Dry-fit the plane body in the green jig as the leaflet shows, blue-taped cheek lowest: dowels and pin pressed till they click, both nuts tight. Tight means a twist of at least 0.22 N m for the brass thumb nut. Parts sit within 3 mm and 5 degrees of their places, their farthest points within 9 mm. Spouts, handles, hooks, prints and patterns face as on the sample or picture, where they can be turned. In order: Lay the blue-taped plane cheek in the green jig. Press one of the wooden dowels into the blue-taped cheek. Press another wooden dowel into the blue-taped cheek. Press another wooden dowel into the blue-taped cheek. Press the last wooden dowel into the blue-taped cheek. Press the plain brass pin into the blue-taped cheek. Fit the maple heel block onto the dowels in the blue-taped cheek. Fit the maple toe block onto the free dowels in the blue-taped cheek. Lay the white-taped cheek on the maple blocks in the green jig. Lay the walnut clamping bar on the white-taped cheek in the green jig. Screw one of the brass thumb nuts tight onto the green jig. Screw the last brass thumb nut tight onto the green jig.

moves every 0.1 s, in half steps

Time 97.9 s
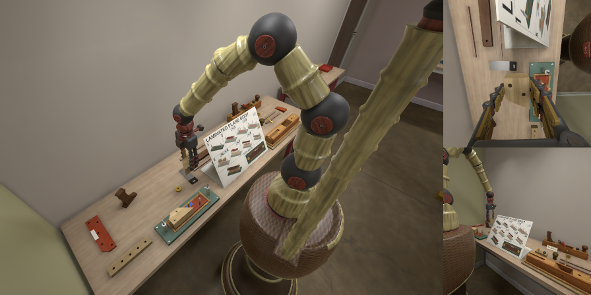C544 R462681409499600501573501432053e527535376

R528538395
R528540398497502500500
R525542407
R525544418
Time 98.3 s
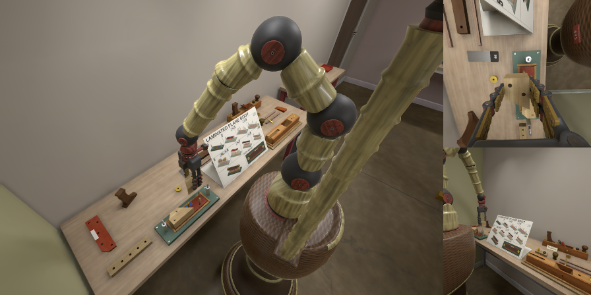C544 R467690388500600502572501431053e526536369

R520542446
R515536470
R507524490
R504512499
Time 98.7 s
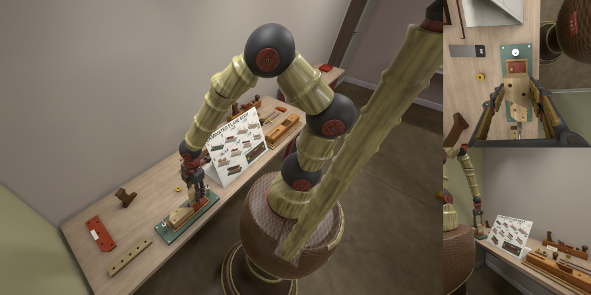C544 R470698380500600501572501431053e523538368

hold
hold
hold
hold
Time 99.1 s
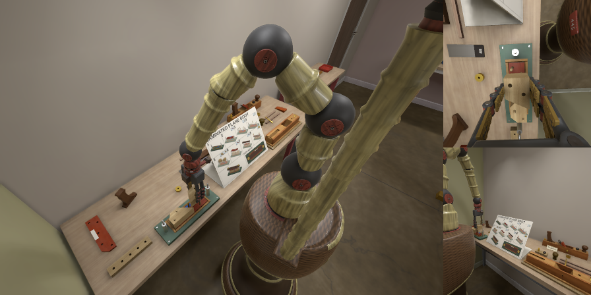C544 R470698380499600501572501431053e522539368

hold
R504498504
hold
hold
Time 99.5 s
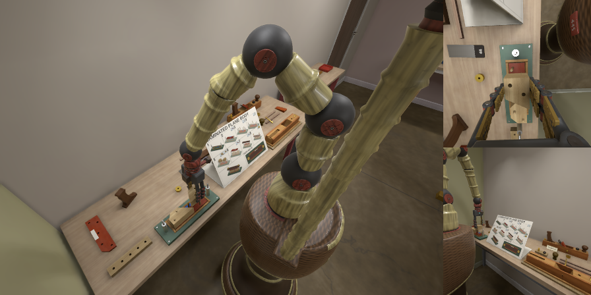C544 R470698381499600500572501431053e522539368

hold
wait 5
R504498504
R507498507
R513498510
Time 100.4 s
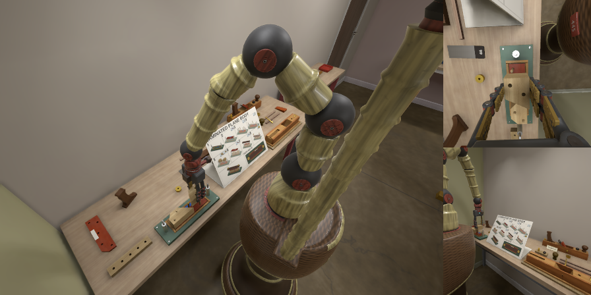C544 R470699382499600500572501431053e522539368

R516498513
R517498514499498499500
R517498514
R513498513
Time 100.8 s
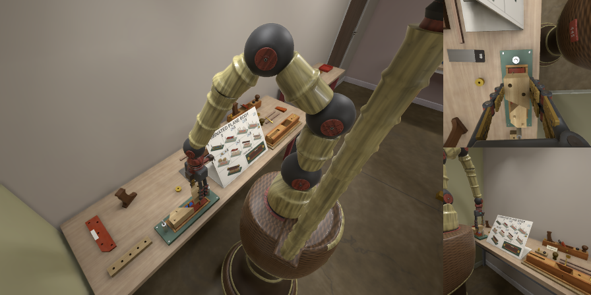C544 R473699384500600500573500431053e523538370

R509498508
R506498503
hold
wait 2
R503500500
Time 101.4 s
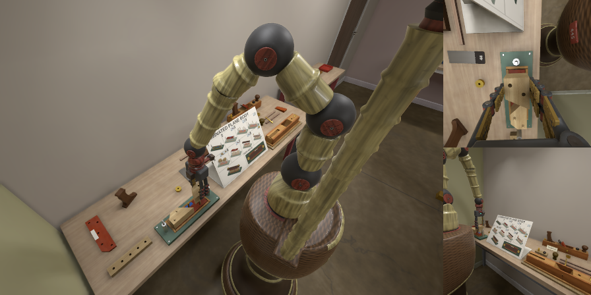C544 R474699385500600500573500431053e524538370

R503504500
R503508500
R503508503
R503508503
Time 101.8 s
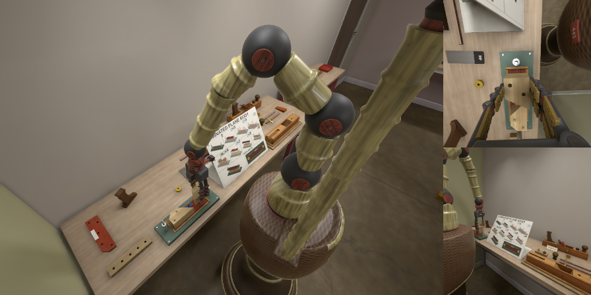C544 R473701385500600500573500431053e522539371

R504510501
R503510500
hold
hold
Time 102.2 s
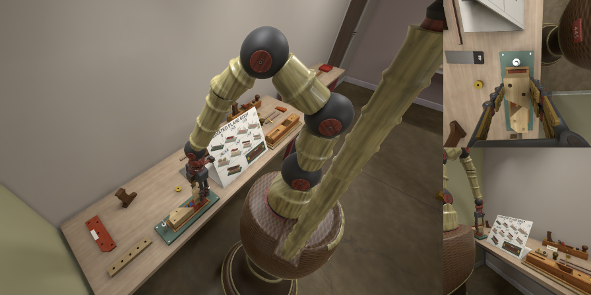C544 R473702385500600500573500431053e521540371

hold
R504506501
R506512500
R506520500
R504526499
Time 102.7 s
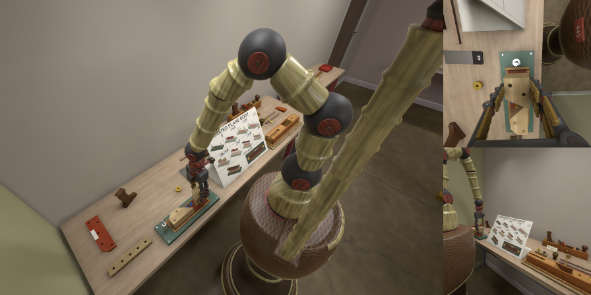C544 R473704385500600500573500431053e520541371

R504528499
R504528499
R506528500
R506528500500502500500
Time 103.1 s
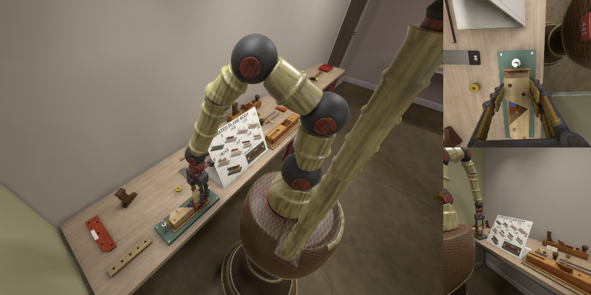C544 R473709385500600500573500431053e516544372

R506528500
R506526500
R506522500
R507518499
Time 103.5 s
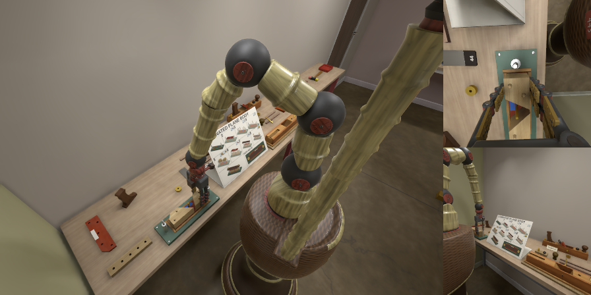C544 R473713385500600500572500431053e513547373

hold
hold
R506508500
R506504500497500500512
hold
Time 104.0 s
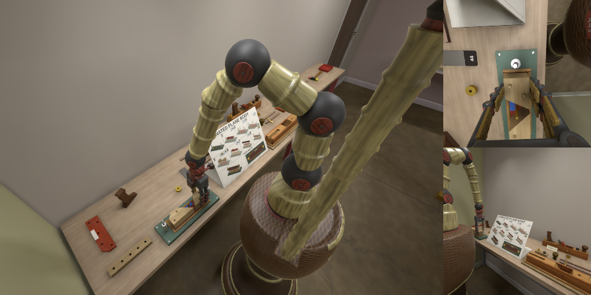C544 R473713385500600501572500431053e512547373

hold
R506504500500500500500
hold
R503498500
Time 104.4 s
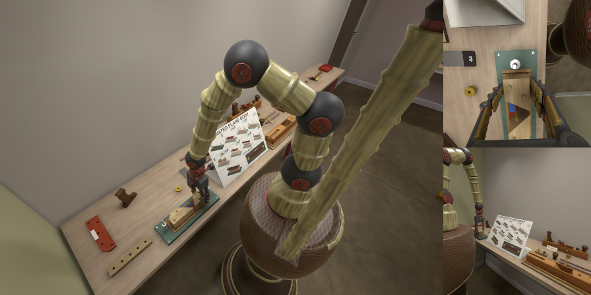C544 R474714385501600501572500431065e512548373

hold
hold
hold
hold
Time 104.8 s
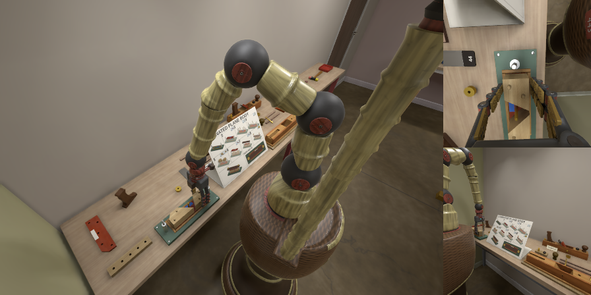C544 R474714385500600500572500430066e512548373

R503490500
R503478500
R501456501
R497436500500498500503
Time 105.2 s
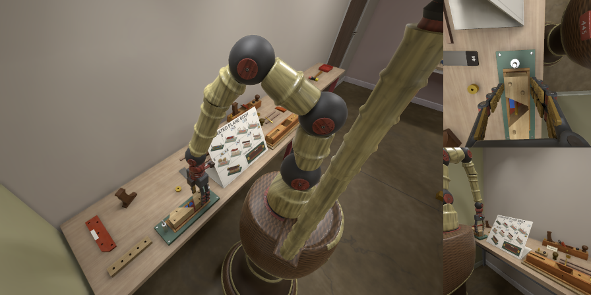C544 R474710385500600500572500431066e515545372

R479420493500494500500
R459414485500490500500
R429422478500480500500
R409436469499470499500
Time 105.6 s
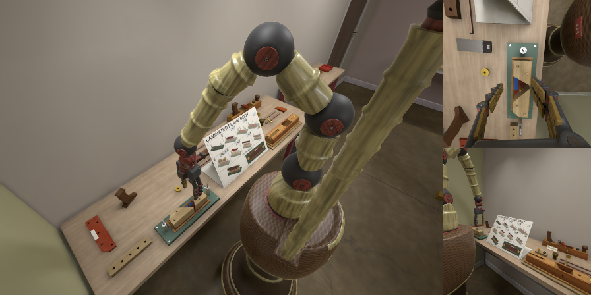C544 R463693381500600501579500439068e522538368

R395452466499462499500
R391462465500456500500
R392472463499452501500
R391476462499452501500
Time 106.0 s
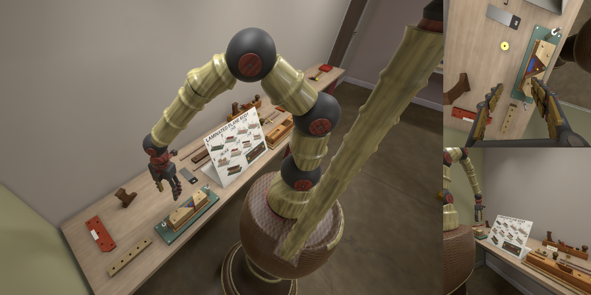C544 R440686374501600500594499466068e513539365

R390480463499452501500
R390482463500452503500
R390486463500450503500
R390488463500452503500
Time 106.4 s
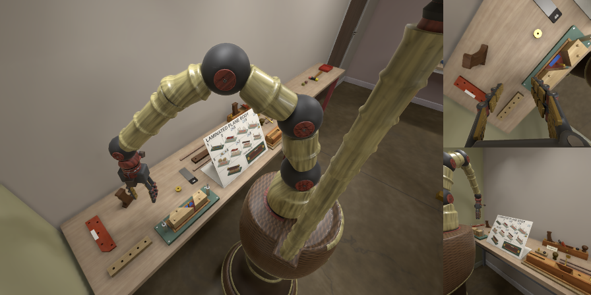C544 R419684367501600500600499496068e500546362

R390492463499452501500
R390496463499452501500
R390502463500452503500
R390510463500452503500
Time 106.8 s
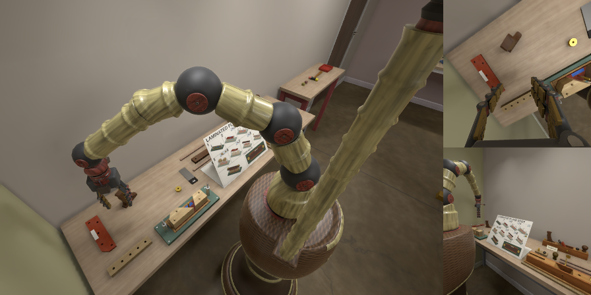C544 R393684358501600500594498534068e485557359

R392520463500452503500
R397532465500452503500
R405550470499458504500
R417568473499464504500
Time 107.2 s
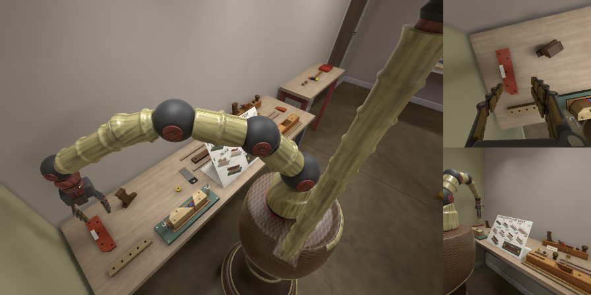C544 R371692351501600500578499563068e469576355

R439582482500474503500
R462586487500484503500
R483574494499492504500
R496556499
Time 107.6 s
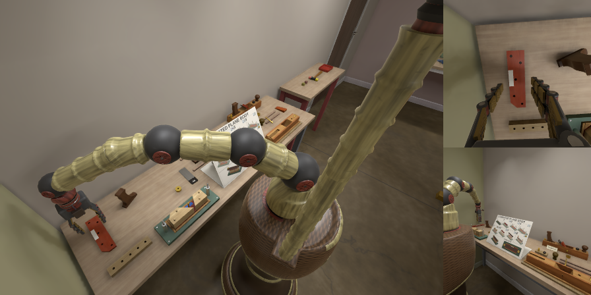C544 R364708348501600500570499571068e460594353

R503530503
R504514501
R504502501
R503498500500500500500
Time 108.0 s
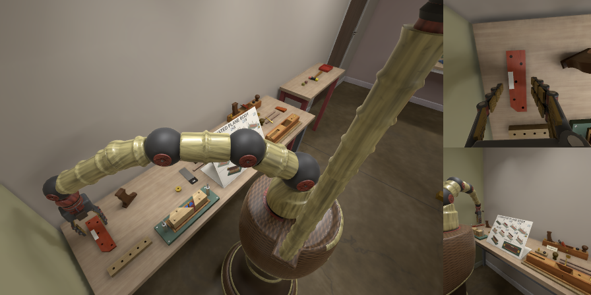C544 R363713348500600500571500571068e460597353

hold
hold
hold
hold
R507496501
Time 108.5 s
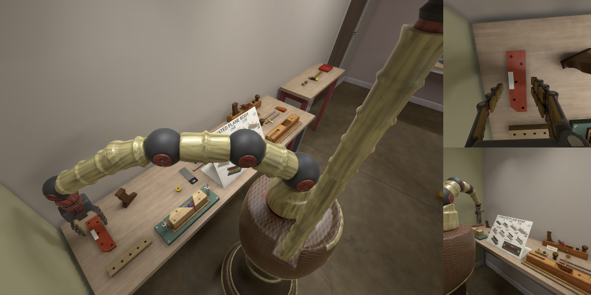C544 R363713348500600500570500571068e459597353

R507494501
hold
hold
hold
R504502499
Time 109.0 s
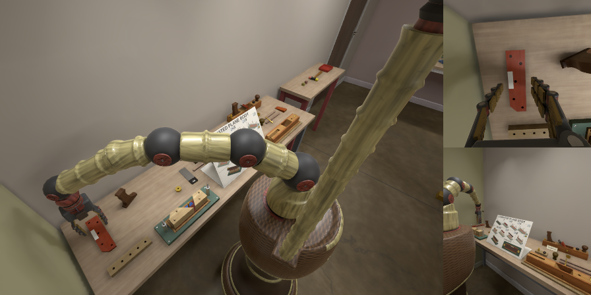C544 R364713348500600500570500571068e460597353

R506510497
R508524497
R506534497
R504538499
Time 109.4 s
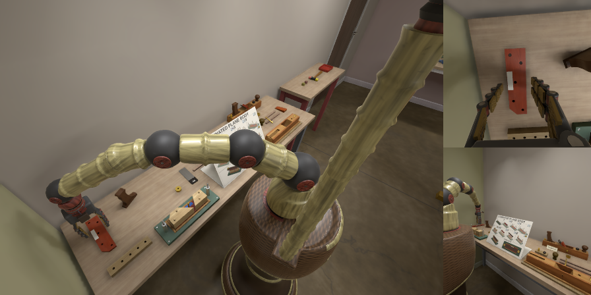C544 R364718348500600500570500571068e459600353

R504536499
R504524501
R504514501
R503504500500500503500
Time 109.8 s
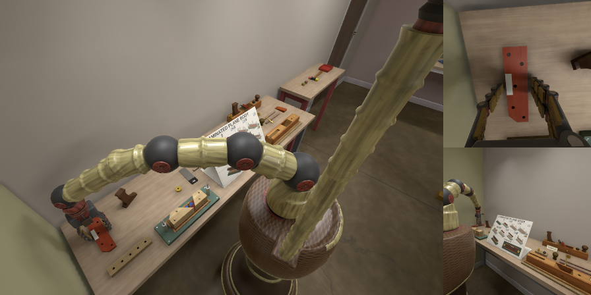C544 R364724348501600500570500571069e458604353

hold
hold
R504494501500500500477
hold
hold
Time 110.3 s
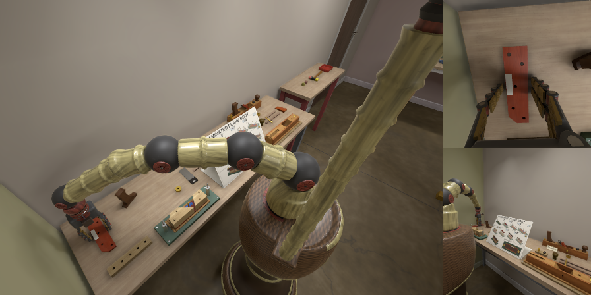C544 R364725347500600500570500571068e458604353

hold
hold
hold
hold
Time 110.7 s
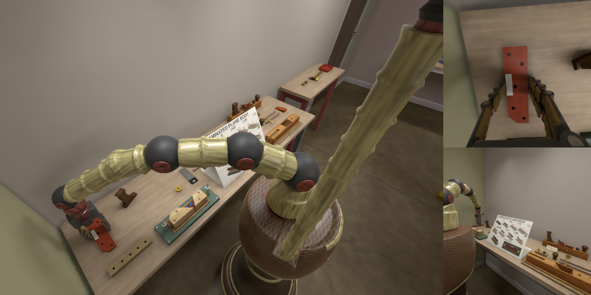C544 R364724348500600500570500571054e458604353

hold
hold
hold
hold
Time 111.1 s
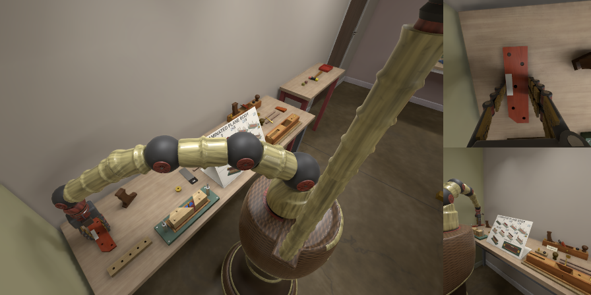C544 R364724348500600500570500571053e458604353

hold
R504486501500500500490
R504474501
R504448501
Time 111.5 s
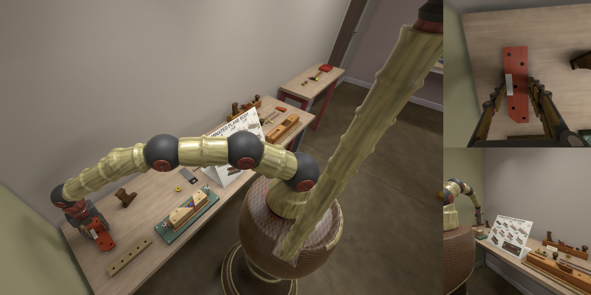C544 R364723348500600500570500571053e458602353

R510428501500504500500
R517404503500512500500
R528394506500520500500
R542392511500528500500
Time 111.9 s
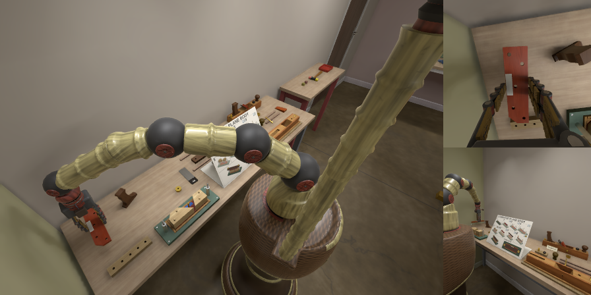C544 R368703348499600500577501564053e463588353

R555398515499536499500
R571410520499542499500
R585422522500546497500
R596438525500548497500
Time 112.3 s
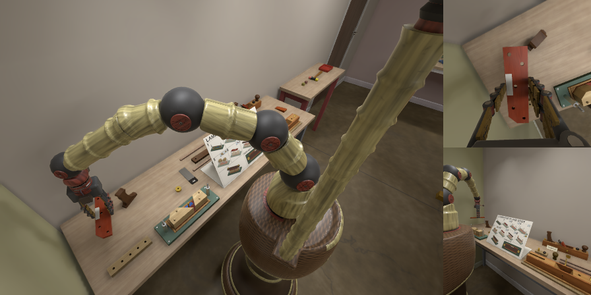C544 R382686352499600500593501538053e475568355

R603450527500548497500
R608462528500546497500
R612470529500546497500
R613476531500548497500
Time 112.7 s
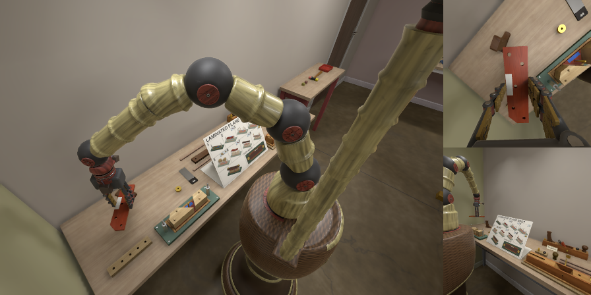C544 R401680357499600500600501510053e491552358

R613482531500548497500
R613488531500546497500
R615496529499546499500
R615502529499548499500
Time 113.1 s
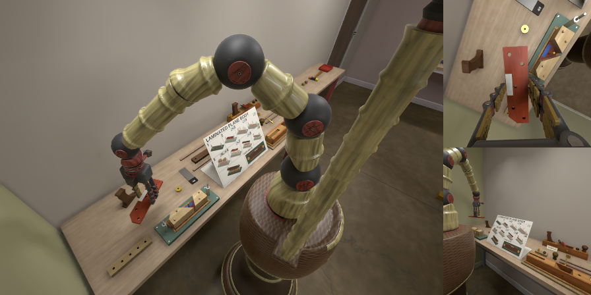C544 R426677364499600500596501472053e507541360

R613506531501548499500
R612514529501546499500
R608524528500544497500
R603538527500540497500
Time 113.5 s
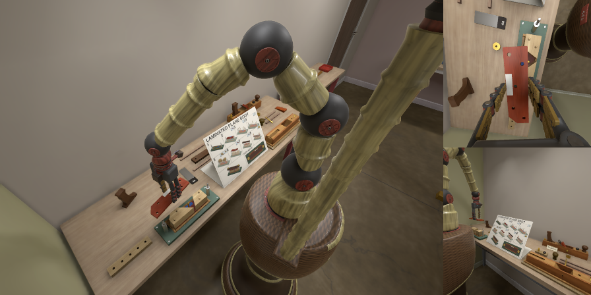C544 R449681370500600500582501443053e520536362

R593552525500534497500
R574568520500522500500
R551574514500514500500
R528566506
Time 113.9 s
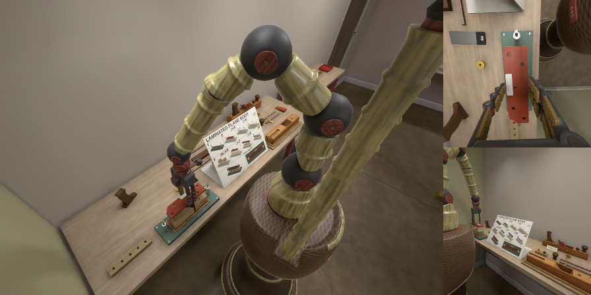C544 R462696373500600500573500431053e521538364

R511550503
R504528501
R506512500
hold
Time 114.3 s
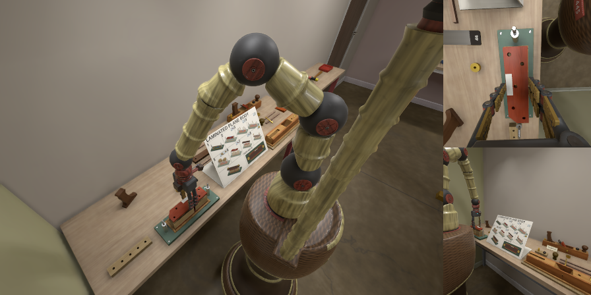C544 R463702373501600501573500431053e516542365

R503496500
hold
hold
hold
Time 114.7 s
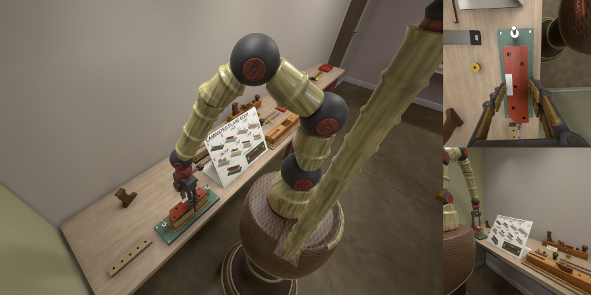C544 R462702373500600501573500431053e516542365

hold
R501496501
hold
R501498501500502500500
hold
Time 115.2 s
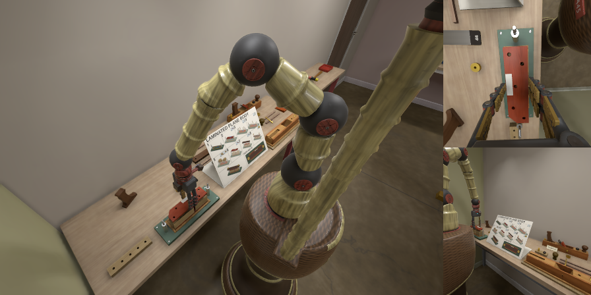C544 R462702373501600501572500431053e515542365

hold
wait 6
R503500500500498500500
R503504500500496500500
R503508500
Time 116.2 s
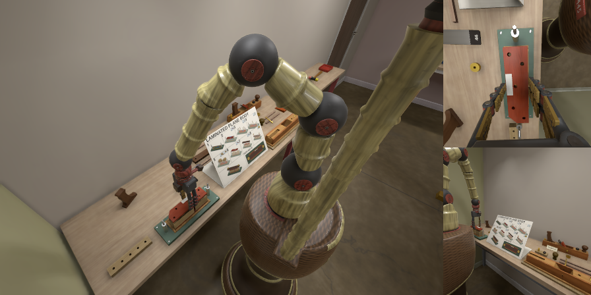C544 R462702373501600501573500431053e515543365

R503508500
R503508500
R503508500
R503506500
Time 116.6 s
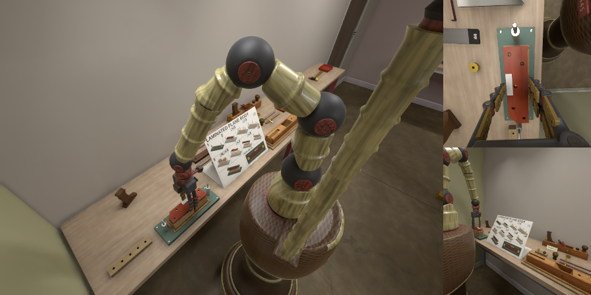C544 R462705373501600501573500432053e513544365

hold
hold
hold
R504502501
R504506501
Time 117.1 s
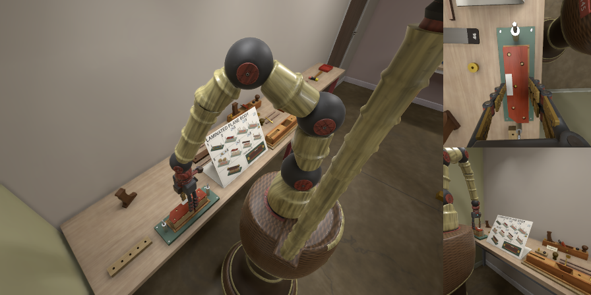C544 R462706373501600501573500432053e512544365

R506510500
R506510500
R506512500
hold
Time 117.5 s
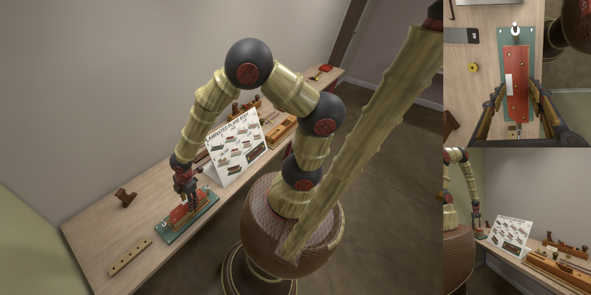C544 R462706373501600501573500432053e512545366

hold
R504506501
R504502501500500500512
hold
hold
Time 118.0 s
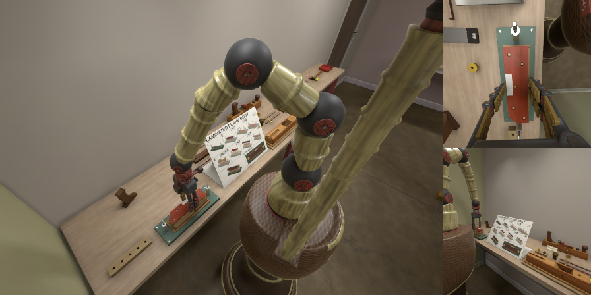C544 R462706373501600501573500432057e512545366

hold
hold
hold
hold
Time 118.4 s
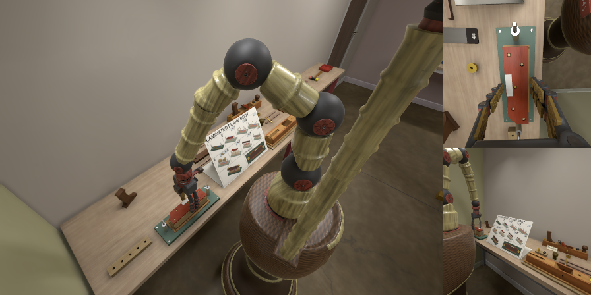C544 R463706373501600501573500432065e512545366

hold
hold
R503488500
R501476501
R500454508
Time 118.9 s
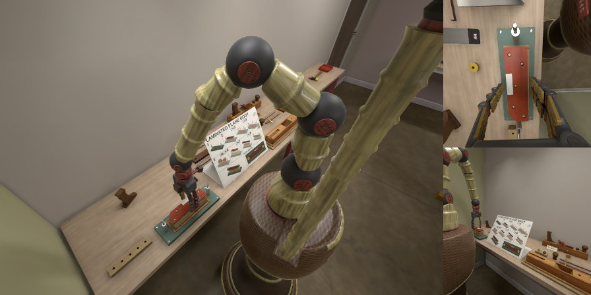C544 R462704373501600501573500432065e513544365

R496438521500500500489
R483432551
R470438578
R462448598
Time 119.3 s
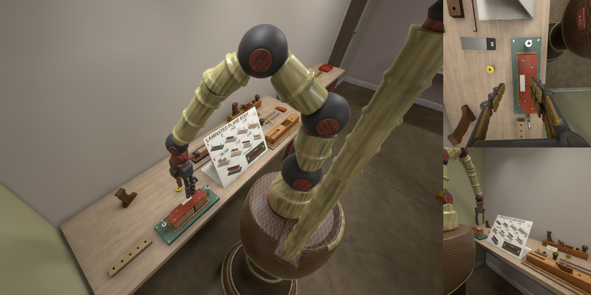C544 R459692382501600500573500432060e519539368

R459458606
R458464608
R461468608501502501500
R465470609
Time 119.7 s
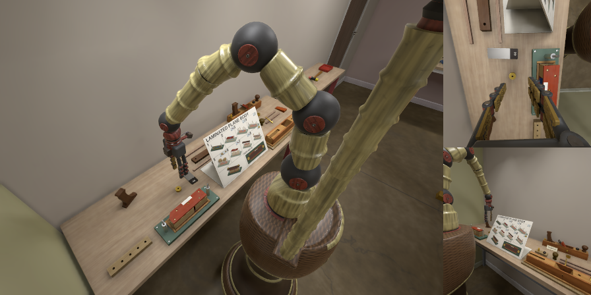C544 R448684407501600499573499431054e517539377

R469472613
R480478616
R492482619
R509486619503502500500
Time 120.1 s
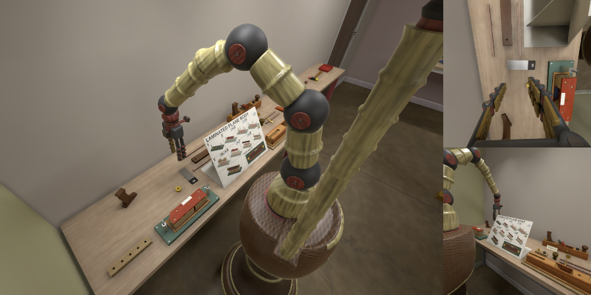C544 R444681430501600499573499431054e514543388

R524490617
R545496610
R560500605
R574506596
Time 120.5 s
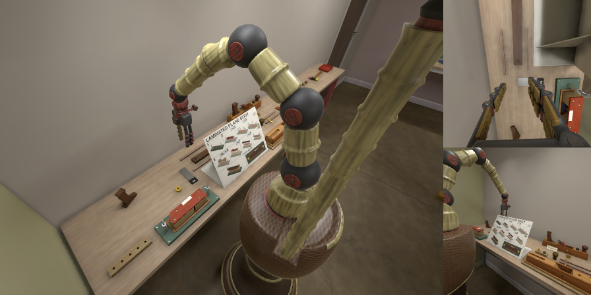C544 R451680450500600499572499431054e516545398

R582510590
R588516582503502500500
R591520576
R592530572
